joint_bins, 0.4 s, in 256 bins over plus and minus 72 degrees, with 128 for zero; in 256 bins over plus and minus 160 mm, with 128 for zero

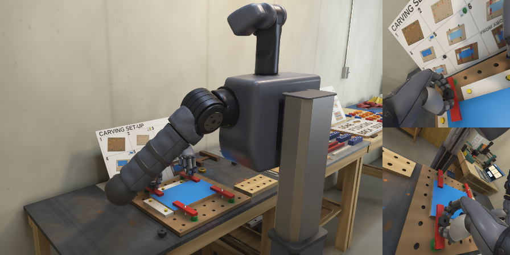R joints 69 7 -87 59 106 -93 -113, 473 -1 53, 0 0 -100, -96 29 0, 27, tips 14 26 124, 24 68 125, 7 67 126, -10 40 65, -22 39 59. L joints 23 43 -51 125 9 -93 76, 447 198 52, 0 0 -100, -94 -33 0, 25, tips 15 -26 124, 23 -67 125, 6 -65 125, -10 -40 62, -21 -40 56. Torso joints 790. Base. Camera -647 763 628, 79 -55 -26, -57 -82 0

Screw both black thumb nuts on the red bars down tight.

121 153 133 162 122 173 197 26 129 134 126 128 124 127 128 123 127 128 128 126 129 129 126 138 154 120 124 169 187 65 28 127 131 129 128 128 129 128 127 129 128 128 126 128 127 126 128 128 128 128
